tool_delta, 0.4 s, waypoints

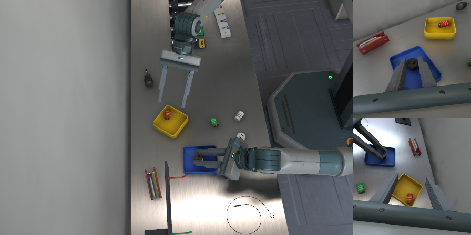R -114 1043 651, -27 68 -68, -96 -20 18, 70. L -29 1159 486, -79 54 29, 34 -1 94, 29. Camera 1187, -8 87 49, 100 9 0

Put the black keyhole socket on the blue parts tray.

R509499490500500500500 L496500503501499501492
